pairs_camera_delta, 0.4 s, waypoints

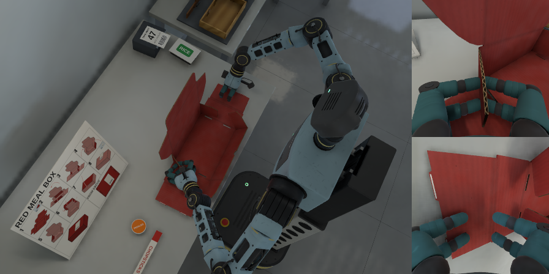R 88 -172 1800, -29 71 64, -33 55 -77, 33, tips 19 -25 109, 19 25 110, -19 25 110, -19 -25 109. L -117 110 1629, -42 -57 71, 89 -43 17, 0, tips 19 8 106, 19 -6 103, -19 -5 103, -19 8 104. Base. Camera 1594, 11 -37 -92

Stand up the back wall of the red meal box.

R: position x=-7 y=-47 z=-9 rotation rx=-1.3 ry=+2.5 rz=+6.9 grip=+2 thumb thumb_x=-1 thumb_y=-1 thumb_z=+1 index index_x=+0 index_y=+0 index_z=+0 middle middle_x=+0 middle_y=+0 middle_z=+0 ring ring_x=+0 ring_y=-1 ring_z=+1 | L: position x=+4 y=+18 z=+13 rotation rx=+4.8 ry=-12.3 rz=+4.1 thumb thumb_x=+0 thumb_y=-4 thumb_z=-3 index index_x=+0 index_y=+10 index_z=-10 middle middle_x=+0 middle_y=+8 middle_z=-7 ring ring_x=+0 ring_y=-11 ring_z=-8 | base forward=+0 left=-1 turn_left=+0.0
